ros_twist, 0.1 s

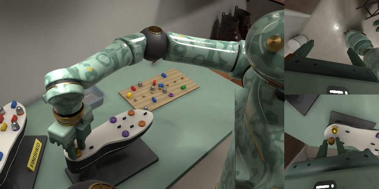R 535 46 185, 0 1 -100, -24 -97 -1, 28. L 202 580 300, 0 0 -100, 0 -100 0, 110. Base. Camera 273 466 787, 16 -74 -66, -97 -23 2

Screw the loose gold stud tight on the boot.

right_twist: {linear: {x: 0.003, y: 0.001, z: 0.001}, angular: {x: 0.03, y: -0.04, z: 2.09}}
right_gripper: {position: 0.028}
left_twist: {linear: {x: 0.000, y: 0.000, z: 0.000}, angular: {x: 0.00, y: 0.00, z: 0.00}}
left_gripper: {position: 0.110}
cmd_vel: {linear: {x: 0.000, y: 0.000}, angular: {z: 0.00}}
